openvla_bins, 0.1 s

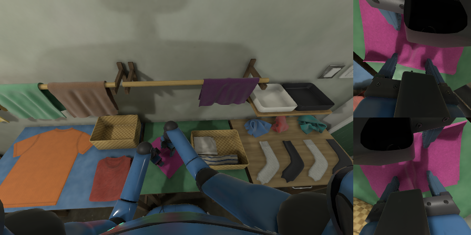R -62 215 884, -14 72 68, -72 -55 43, 75. L -120 263 847, 15 49 86, 71 55 -43, 75. Base. Head -3 52. Camera 1626, 0 -62 -78

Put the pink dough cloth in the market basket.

128 128 128 128 128 128 205 128 129 129 128 128 128 204 128 128 128 128 128
